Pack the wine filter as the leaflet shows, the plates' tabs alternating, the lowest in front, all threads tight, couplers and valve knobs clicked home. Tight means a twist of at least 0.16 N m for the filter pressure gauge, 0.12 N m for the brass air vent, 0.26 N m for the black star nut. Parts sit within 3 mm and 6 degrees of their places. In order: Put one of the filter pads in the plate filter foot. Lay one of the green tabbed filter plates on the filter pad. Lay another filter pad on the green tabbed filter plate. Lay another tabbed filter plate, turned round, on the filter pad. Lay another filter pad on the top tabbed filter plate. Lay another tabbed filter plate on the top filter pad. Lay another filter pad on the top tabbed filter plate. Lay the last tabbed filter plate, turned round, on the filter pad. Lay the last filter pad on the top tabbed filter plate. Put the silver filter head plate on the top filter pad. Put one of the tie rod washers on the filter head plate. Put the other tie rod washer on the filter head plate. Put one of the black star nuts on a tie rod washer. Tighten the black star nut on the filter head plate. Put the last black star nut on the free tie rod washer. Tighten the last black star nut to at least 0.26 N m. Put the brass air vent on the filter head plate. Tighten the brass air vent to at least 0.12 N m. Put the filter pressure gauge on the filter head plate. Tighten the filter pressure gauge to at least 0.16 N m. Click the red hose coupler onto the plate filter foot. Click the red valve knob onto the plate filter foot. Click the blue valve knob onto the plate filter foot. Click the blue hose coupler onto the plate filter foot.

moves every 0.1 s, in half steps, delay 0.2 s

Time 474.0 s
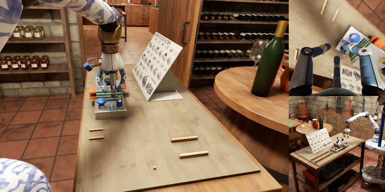C527 R471580412502600503477497597038t500473646i523514647m477513646e441495338

R471464437
R482476459
R493488480
hold
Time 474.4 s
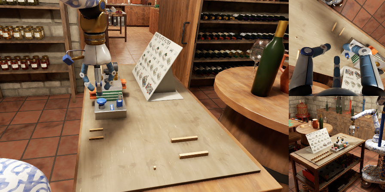C527 R463570394502600503478498598038t500473646i523514647m477513646e427485323

hold
hold
hold
hold
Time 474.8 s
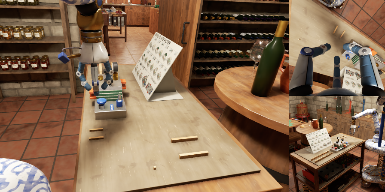C527 R463569392502600502478498598038t500473646i523514647m477513646e425484321

hold
hold
hold
hold
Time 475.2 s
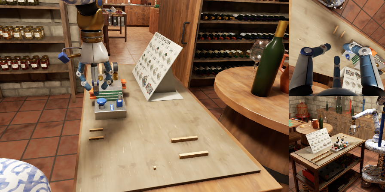C527 R463569392502600502478499598038t500473646i523514647m477513646e425484322

hold
hold
hold
hold
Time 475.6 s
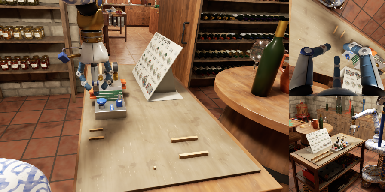C527 R463569392502600502478499598038t500473646i523514647m477513646e425485322

done
